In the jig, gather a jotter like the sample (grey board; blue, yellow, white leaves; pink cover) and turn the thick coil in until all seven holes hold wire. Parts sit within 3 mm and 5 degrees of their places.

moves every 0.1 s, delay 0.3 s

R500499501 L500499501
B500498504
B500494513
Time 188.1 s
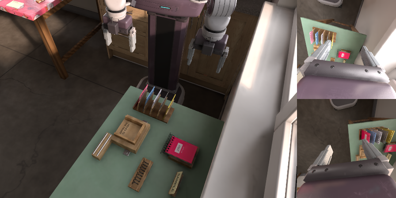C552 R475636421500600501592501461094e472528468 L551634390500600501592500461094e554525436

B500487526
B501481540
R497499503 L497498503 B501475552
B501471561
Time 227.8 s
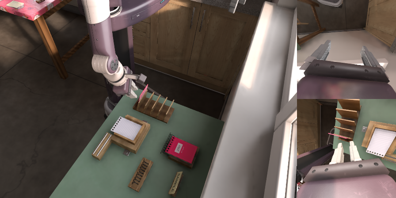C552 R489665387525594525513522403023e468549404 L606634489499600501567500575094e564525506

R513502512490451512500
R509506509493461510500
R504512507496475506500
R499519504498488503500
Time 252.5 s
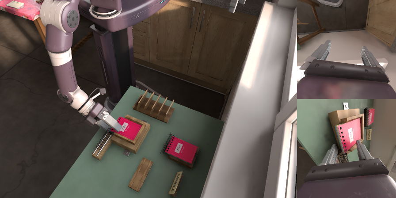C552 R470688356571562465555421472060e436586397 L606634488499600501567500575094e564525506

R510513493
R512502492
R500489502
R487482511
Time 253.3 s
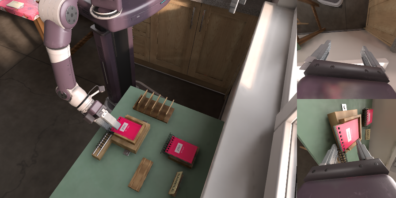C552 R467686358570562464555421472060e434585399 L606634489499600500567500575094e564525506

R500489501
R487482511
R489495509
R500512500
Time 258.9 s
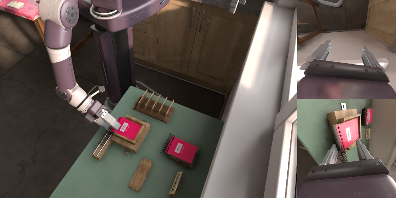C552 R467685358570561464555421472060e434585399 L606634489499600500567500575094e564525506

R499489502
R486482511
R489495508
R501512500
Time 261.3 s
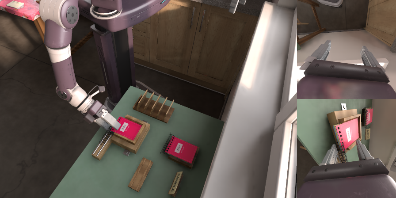C552 R467685358570562464555421472060e434585399 L606634489499600501567500575094e564525506

R500489502
R487482511
R489495508
R500512500
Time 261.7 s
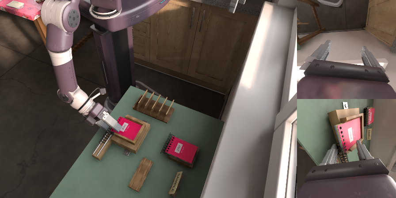C552 R470688356570562464555421472060e436586398 L606634488499600501567500575094e564525506

R510513493
R513502492
R503491500
R491485508
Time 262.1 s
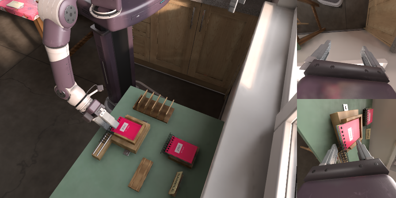C552 R468689357571561464555421472060e436588398 L606634489499600500567500575094e564525506

R489489508
R495495504
hold
hold
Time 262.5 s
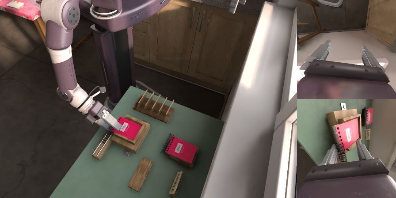C552 R468685358570562464555421472060e435584399 L606634489499600501567500575094e564525506

hold
hold
hold
hold
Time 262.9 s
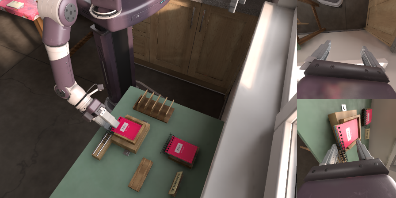C552 R468685358570562464555421472060e435584399 L606634489499600501567500575094e564525506

hold
hold
hold
R500507500
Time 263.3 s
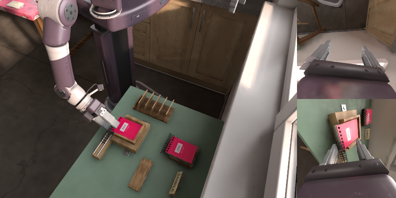C552 R468685358570561464555421472060e435584399 L606634489499600501567500575094e564525506

R501513499
R507510496
R510501495
R499488502
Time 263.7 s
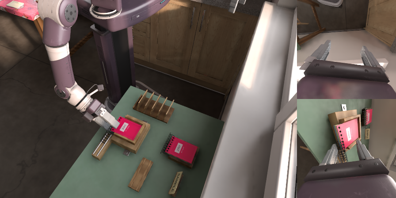C552 R468687357570561464555421472060e435587399 L606634489499600501567500575094e564525506

R487482510
R490496508
R501512500
R510512494
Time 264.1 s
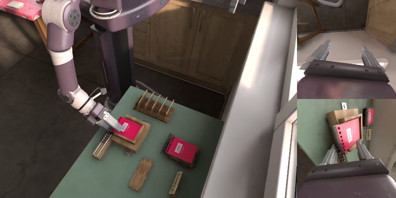C552 R468685357570562464555421472060e435584399 L606634489499600501567500575094e564525506

R512502493
R499489501
R486482510
R489495508
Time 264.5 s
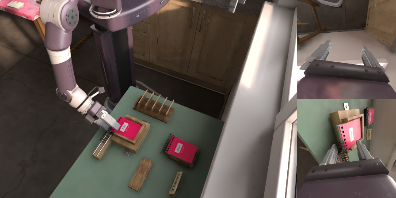C552 R470689356570561464555421472060e437588398 L606634489499600501567500575094e564525506

R501512500
R510513494
R512502493
R500489501
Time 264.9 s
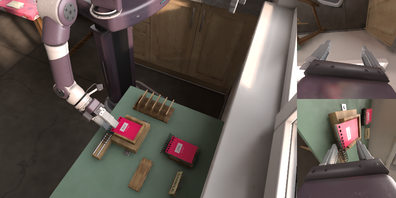C552 R467687358570561464555421472060e435587399 L606634489499600500567500575094e564525506

R486482511
R489495509
R501512500
R511513493
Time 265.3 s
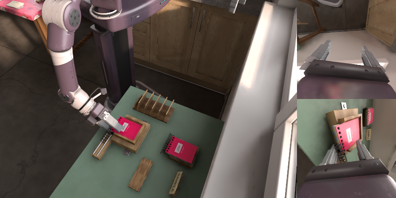C552 R469686356570562464555421472060e435584399 L606634488499600501567500575094e564525506

R512502492
R499489502
R486482511
R489495508
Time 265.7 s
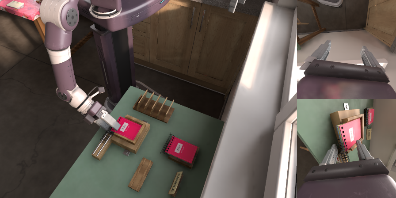C552 R470689356570561464555421472060e437588398 L606634489499600501567500575094e564525506

R500512500
R510513494
R512502493
R500489501
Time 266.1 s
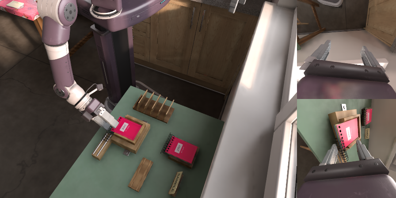C552 R467687358570561464555421472060e435587399 L606634489499600500567500575094e564525507

R487482510
R489494508
R500512501
R510513494
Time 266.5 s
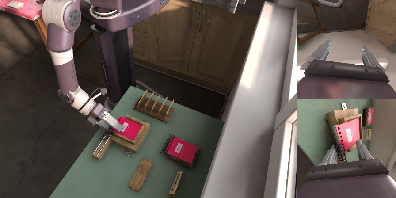C552 R469686356570562464555421472060e435584399 L606634488499600501567500575094e564525506

R512502492
R499489501
R487482511
R489495508
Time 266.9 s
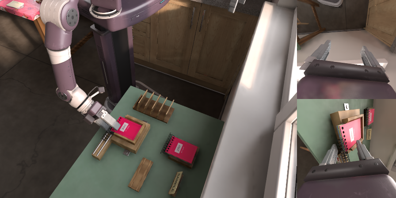C552 R470689355570561464555421472060e437588398 L606634489499600501567500575094e564525506

R500512500
R510513494
R512502493
R500489501
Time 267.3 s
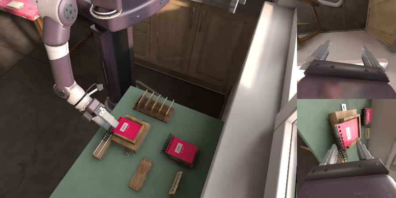C552 R467688358570561464555421472060e435587399 L606634489499600500567500575094e564525506

R487482511
R489495508
R500512500
R510513494
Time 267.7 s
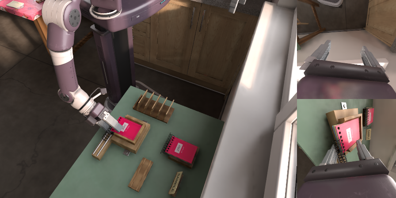C552 R469686356570562464555421472060e435584400 L606634488499600501567500575094e564525506

R512502493
R500489501
R487482511
R489495508
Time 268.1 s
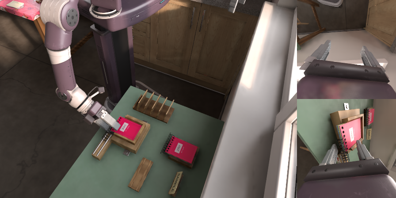C552 R469689356570561464555421472060e437588398 L606634489499600501567500575094e564525506

R500512500
R510513494
R512502493
R500489501
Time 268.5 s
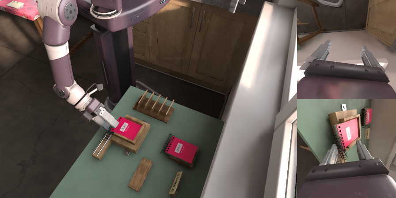C552 R467688358570561464555421472060e435587399 L606634489499600500567500575094e564525507

R487482510
R489495508
R500512501
R510513494
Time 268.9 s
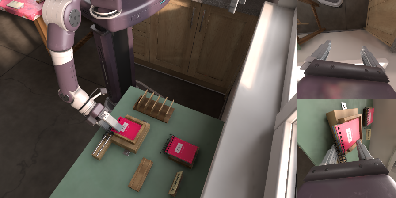C552 R469686356570562464555421472060e435584400 L606634488499600501567500575094e564525506

R512503492
R500488501
R487482511
R489495508
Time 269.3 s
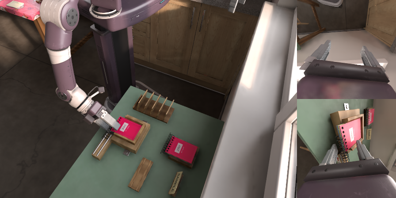C552 R470689355570561464555421472060e437588398 L606634489499600501567500575094e564525506

R500512500
R510513494
R512503493
R500489501
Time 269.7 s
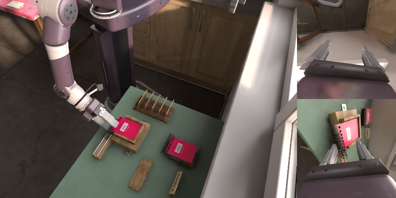C552 R467686358570561464555421472060e435587399 L606634489499600500567500575094e564525507

R487482511
R489494508
R500511500
R510513494
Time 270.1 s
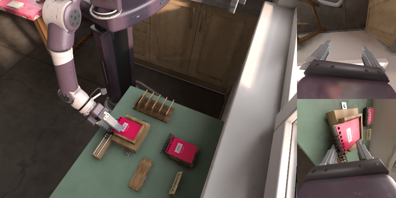C552 R469686356570562464555421472060e435585400 L606634488499600501567500575094e564525506

R513504493
R502492499
R491485508
R490488508
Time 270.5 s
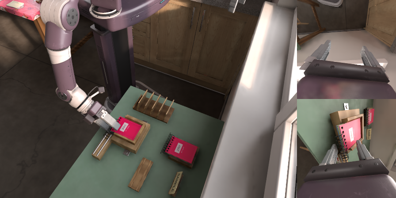C552 R470689356570561464555421472060e437588398 L606634489499600501567500575094e564525506

R496495504
hold
hold
hold
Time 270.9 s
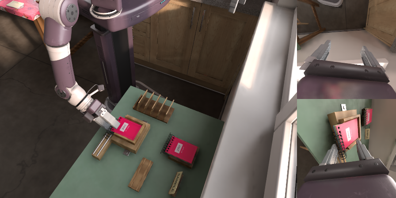C552 R467685358570561464555421472060e435584400 L606634489499600500567500575094e564525506

hold
hold
hold
hold
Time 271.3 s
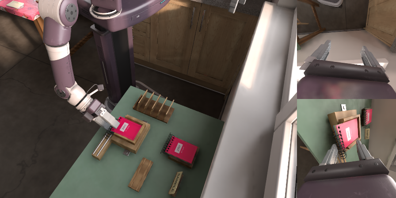C552 R468685357570562464555421472060e435584400 L606634489499600501567500575094e564525506

hold
hold
hold
R500507501
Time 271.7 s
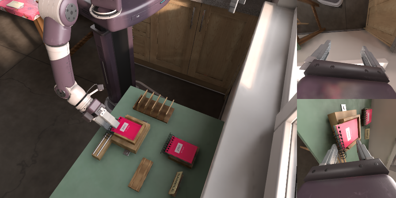C552 R468685357570562464555421472060e435584400 L606634489499600501567500575094e564525506

R501514500
R506510496
R510500495
R499488502
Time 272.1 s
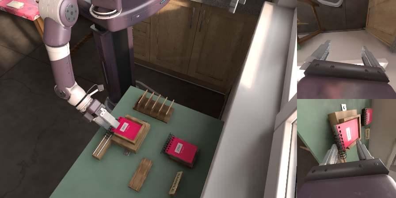C552 R468687357570561464555421472060e435588399 L606634489499600501567500575094e564525506

R487482510
R490495509
R502512502
R511513495
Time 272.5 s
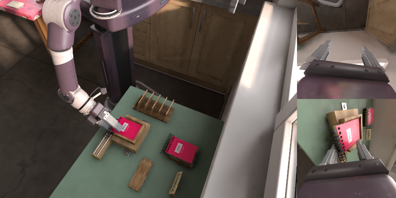C552 R468686357570562464555421472060e435584400 L606634489499600501567500575094e564525506

R512503494
R499489502
R487482511
R490495509
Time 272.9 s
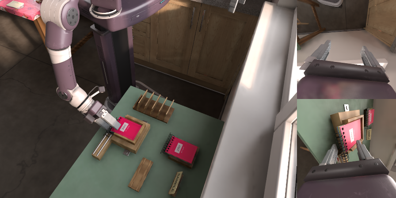C552 R470689357570561464555421472060e437588399 L606634489499600501567500575094e564525506

R502512502
R511513495
R512502493
R499489502
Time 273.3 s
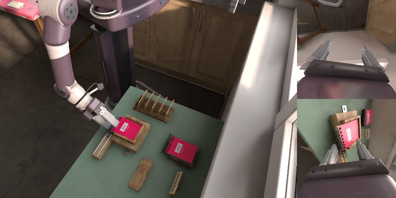C552 R467687359570561464555421472060e435587400 L606634489499600500567500575094e564525506

R487482511
R490495509
R502512502
R511513495
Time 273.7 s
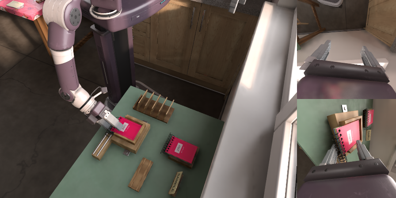C552 R468685359570562464555421472060e435584400 L606634489499600501567500575094e564525506

R513503493
R500489501
R486482511
R489495510
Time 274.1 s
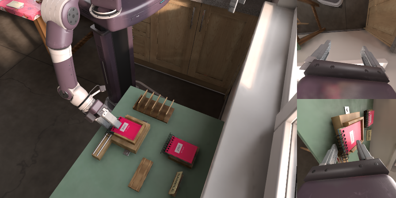C552 R471689358570562464555421472060e437588399 L606634489499600501567500575094e564525506

R501512503
R511513495
R514503492
R503491499
